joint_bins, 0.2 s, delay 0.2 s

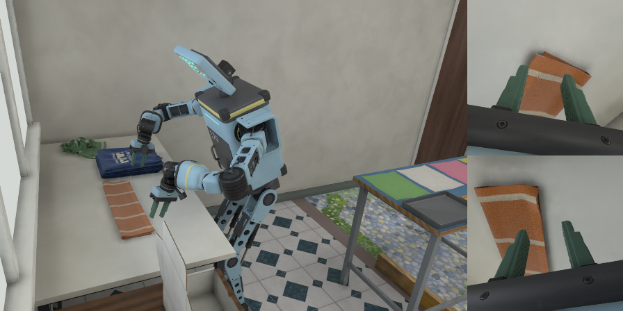R joints 78 52 -68 122 58 -87 -33, 459 -223 917, 29 4 -96, -95 -13 -29, 41. L joints 93 52 -91 119 53 -76 1, 478 231 888, 36 2 -93, 88 32 35, 42. Torso joints 459. Base. Camera 809 1556 1769, -41 -82 -40, -90 43 6

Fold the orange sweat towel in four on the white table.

130 128 129 125 135 124 127 103 129 122 130 115 139 126 142 97 128 128 128 128
